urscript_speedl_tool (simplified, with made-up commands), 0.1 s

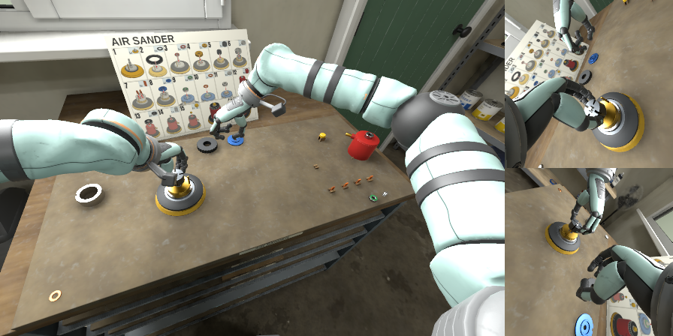R -32 358 419, 0 100 0, -98 0 -18, 9, tips 14 25 91, 15 55 92, 5 37 62. L -144 382 308, 0 100 1, -23 0 -97, 29, tips 13 -19 104, 20 -60 105, 6 -61 105. Base. Head -21 36. Camera 477, 6 74 67, 100 -8 0

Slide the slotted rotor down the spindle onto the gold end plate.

right: speedl(in_tool([0.000, 0.000, 0.000, 0.00, 0.00, 0.00]), a=5)
right: rq_move(228)
right: set_thumb([0.000, 0.000, 0.000])
right: set_index([0.000, 0.000, 0.000])
right: set_middle([0.000, 0.000, 0.000])
left: speedl(in_tool([0.001, -0.003, 0.050, 0.00, 0.00, 0.00]), a=5)
left: rq_move(210)
left: set_thumb([0.000, 0.000, 0.000])
left: set_index([0.000, 0.000, 0.000])
left: set_middle([0.000, 0.000, 0.000])
set_base([0.000, 0.000, 0.00])
set_head([0.00, 0.00])
